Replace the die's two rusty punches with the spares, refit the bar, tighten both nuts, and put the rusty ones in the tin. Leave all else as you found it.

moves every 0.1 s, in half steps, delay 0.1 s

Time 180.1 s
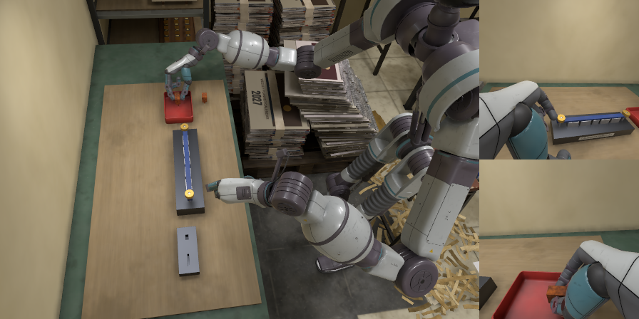C553 R455771532503579439400501496003t521541652i524576654m509555579e589756578 L508730403487578561598500521038t522482643i522402645m509446593e635751350

Rt502510497i501491497m500501500
R502500500498500500500t500502499i500498499m500500501
Rt499500500i500501500m500499501
R500500500t500499500m500499500
R500496500i500501500
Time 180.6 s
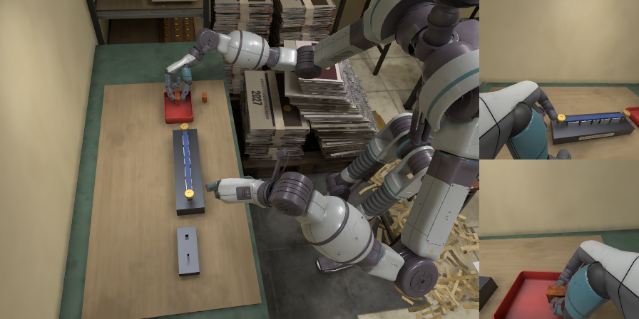C553 R455771532503578438400501496006t521540653i524578654m509555580e589756578 L508730403487578561598500521038t522482643i522402645m509446593e635751350

R500486500502500500500t500499500
R500474500t500497500i499503500
R500460500t500496500
R506454499m500500501
R524446502t501497500i500501500m500499507e504498511
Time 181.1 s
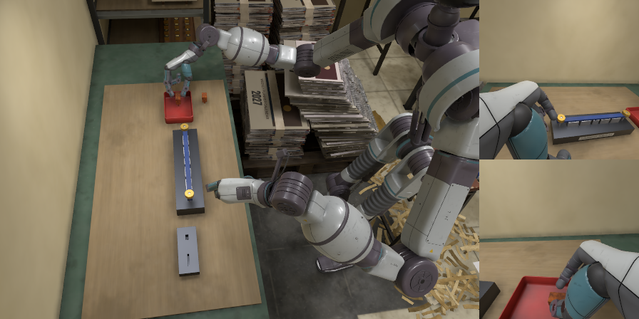C553 R456763532503579439400501496011t520536653i523581654m509555579e588755580 L508730403487578561598500521038t522482643i522402645m509446593e635751350

R548448507i500501500m500500507
R579468515i500501500m500500508
R599490516498498500500t500499500i500501500m500500503
R601510517m500500503
R581518513498498498500t500499501m500500503
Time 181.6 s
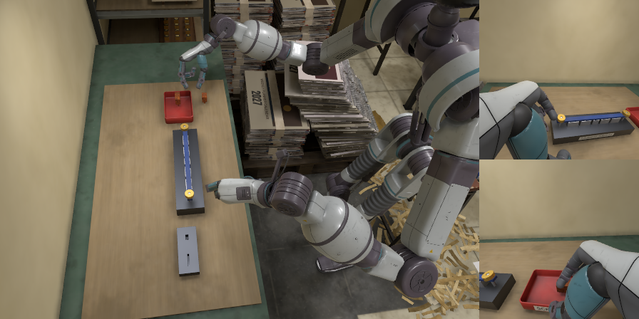C553 R473757535503579439400500496013t521534653i523582654m509554588e599757585 L508730403487578561598499521038t522482643i522402645m509446593e635751350

R544528506
R512530500m500500503
Rm499500503
R498506500
Rm500501501
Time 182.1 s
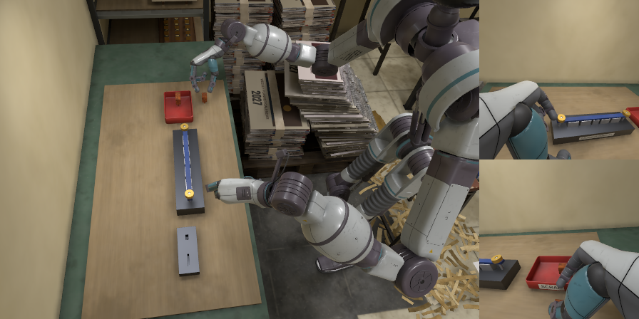C553 R480762536504579438400501496014t521533654i523583654m508554593e610760588 L508730403487578561598500521038t522482643i522402645m509446593e635751350

hold
hold
R500510500
R500522500t500503500
R500536500500498500500t500506500i500497501
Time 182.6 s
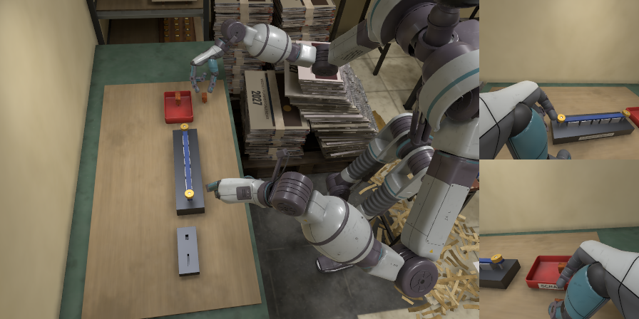C553 R481763536504579438400501496015t521533654i523583654m509555593e610760588 L508730403487578561598500521038t522482643i522402645m509446593e635751350

R500542500t500506500
R502540500t500506500i500496500
R502528500t500501500i501494500
R500514500t500502499i500496499
Rt501508497i502491497m500500498
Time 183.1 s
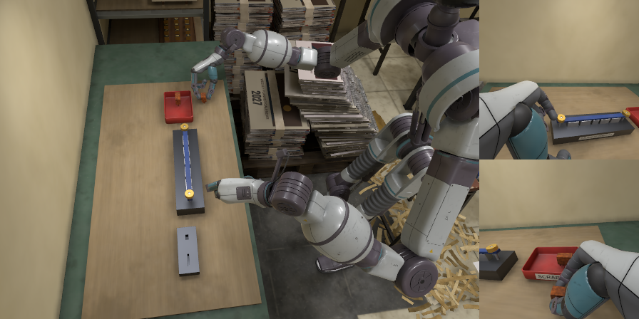C553 R481772536504579438400501495006t521539654i524577655m509555593e613762586 L508730403487578561598500521038t522482643i522402645m509446593e635751350

Rt502516495i502486495m500499496
Rt502518494i503484495
Rm500500496
Rm500500496
R500498502t502516495m500500496
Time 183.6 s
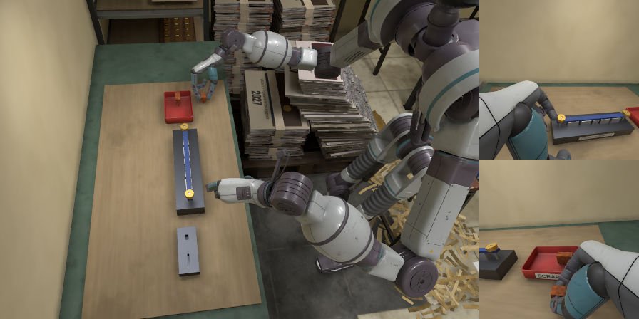C553 R481772536504579438400501495003t521542652i524576655m509554588e613762586 L508730403487578561598500521038t522482643i522402645m509446593e635751350

R500486502m500500496e494500497
R500470500
R495442495m500500496
R486424489
R459432468m500500497
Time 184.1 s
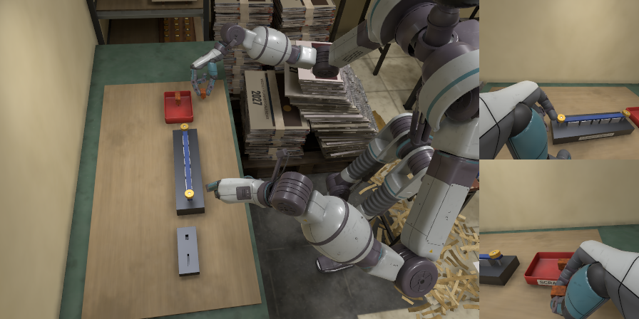C553 R480764535504579438400501495003t521542652i524576655m509554582e611761587 L508730403487578561598500521038t522482643i522402645m509446593e635751350

R433462447500498498500m500501498
R413486433500496500500
R411498430
R424526439
R443548455e461502446
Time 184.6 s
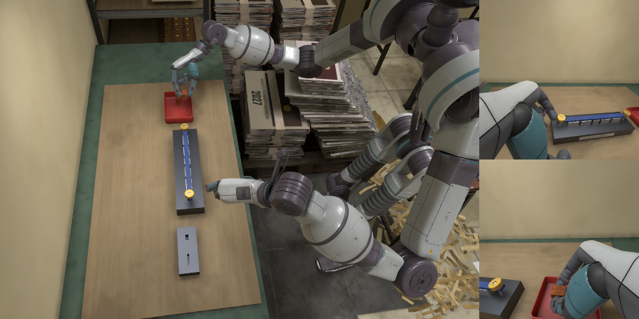C553 R462757521506579438400502492003t521542652i524576655m509555580e591756579 L508730403487579561598499521038t522482643i522402645m509446593e635751350

R470562476
R489556492500500502500
R500544502
R502526502t504516496m500501499
R500510500
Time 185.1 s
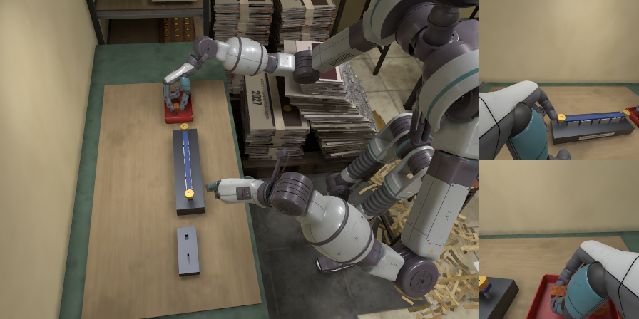C553 R456770516506579438400502492003t521542652i524576655m509555580e587758572 L508730403487578561598499521038t522482643i522402645m509446593e635751350

hold
hold
hold
Rt502512496i501487496
R500502502498500500500t500504499i500496499
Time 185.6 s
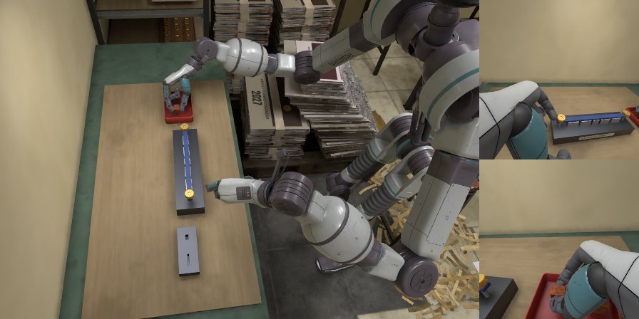C553 R456771516506579438400501492004t522542653i524577655m509556579e587758571 L508730403487578561598500521038t522482643i522402645m509446593e635751350

R500500500t500499500i500501500
R500498500502500500500
R500488500i500501500
R500474500t500499500
R500454500t500497500i500503500
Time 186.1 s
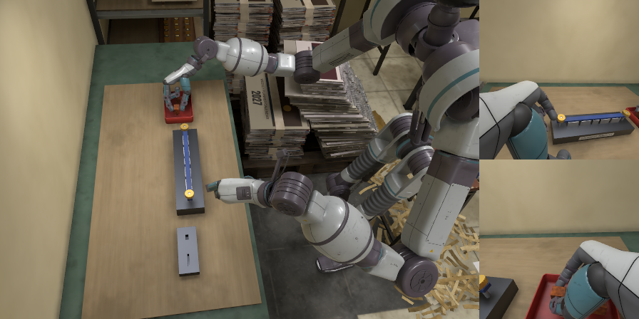C553 R456770516506579439400501492007t522540653i524579655m509556579e587758572 L508730403487578561598499521038t522482643i522402645m509446593e635751350

R504438501t500498500i500501500m500500501
R524426504t500494500i499504500m500499504
R548422507t500492500i499507500m500498508
R571426509t500489500i498510500m500498509
R586434510498502498500t500489500i499511500m500499509
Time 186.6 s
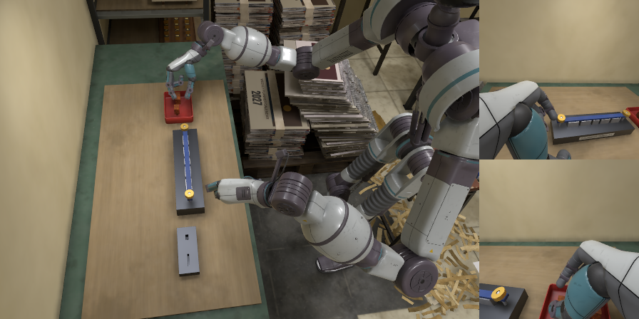C553 R462752517505579439400501493016t522533653i523585655m509554584e587756576 L508730403487578561598499521038t522482643i522402645m509446593e635751350

R591440513t500488500i499511500
R591442513t500490500i499509500m500501504e545508531
R585446512i499505500
R576454508
R556464506
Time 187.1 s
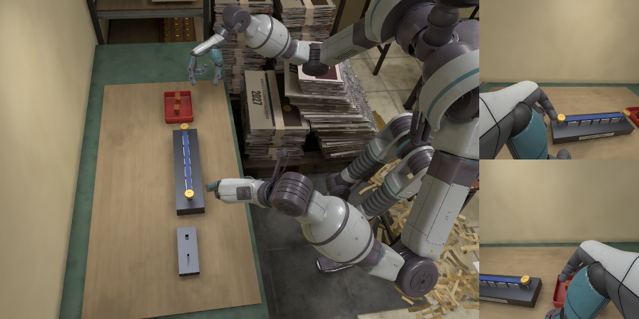C553 R486736520504579438400501494038t521518653i521598655m509555592e600758586 L508730403487578561598500521038t522482643i522402645m509446593e635751350

R536478505500500498500
R516490501
hold
hold
hold
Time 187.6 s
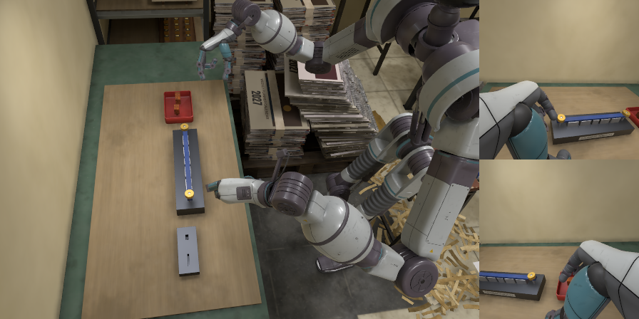C553 R491733521505579439400502495038t521518653i521598655m509555593e602757588 L508730403487578561598500521038t522482643i522402645m509446593e635751350

hold
hold
hold
hold
hold
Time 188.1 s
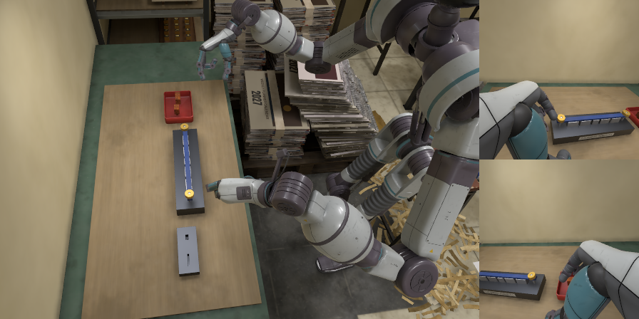C553 R491733521505579439400502494038t521518653i521598655m509555593e602757588 L508730403487578561598500521038t522482643i522402645m509446593e635751350

hold
hold
hold
hold
hold
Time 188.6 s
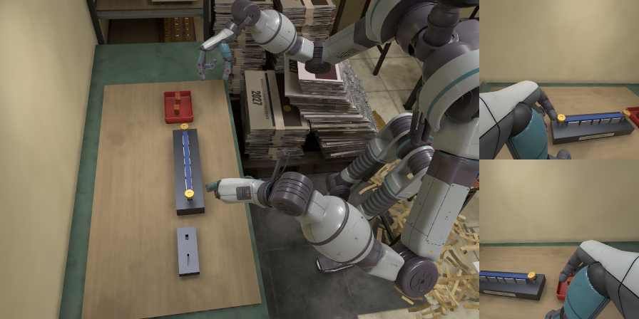C553 R491733521505579439400502494038t521518653i521598655m509555593e602757588 L508730403487578561598500521038t522482643i522402645m509446593e635751350

done
